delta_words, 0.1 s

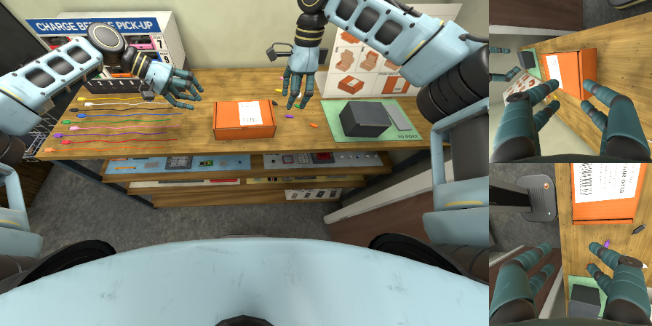R 144 331 396, 0 98 -19, -2 19 98, 52, tips 19 -34 131, 19 34 131, -19 34 131, -19 -33 131. L -157 355 426, 74 67 1, -67 74 7, 33, tips 18 25 132, 19 -24 131, -19 -24 131, -19 24 131. Base. Camera 1351, 0 88 48, 100 0 0

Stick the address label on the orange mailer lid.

R right 24 up 20 near 4 tipaway 0 open 3t500499500i500502500m500502500r500498500 L left 20 up 22 near 25 tipaway 0 open 3t500501500i500498500m500498500r500502500 B500500500
